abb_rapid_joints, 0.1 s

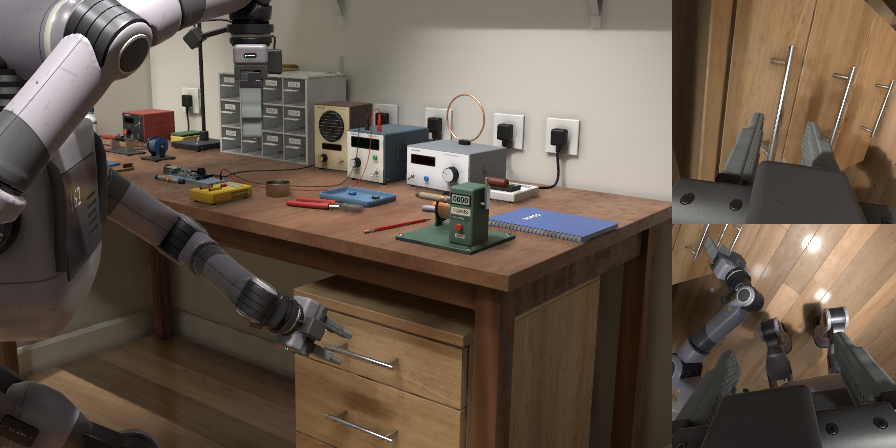R joints 142 -12 -116 50 -29 100 -125, 400 54 500, 0 0 -100, 0 -100 0, 94. L joints 46 31 -76 94 -2 -87 16, 539 231 65, 70 41 -58, -41 -44 -80, 40. Torso joints 128. Camera 445 -1289 668, 6 97 -24, 100 -6 0
T_ROB_R: MoveAbsJ [142.2,-12.0,-115.5,50.2,-29.3,100.3,-124.6], vmax, fine, tool0;
T_ROB_R: g_MoveTo 94.0;
T_ROB_L: MoveAbsJ [45.6,30.8,-75.8,94.4,-2.4,-87.2,16.3], vmax, fine, tool0;
T_ROB_L: g_MoveTo 39.8;
Set_torso [127.6];

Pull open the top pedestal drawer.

T_ROB_L: MoveAbsJ [45.6,30.6,-75.5,88.7,-2.4,-81.6,16.3], vmax, fine, tool0;
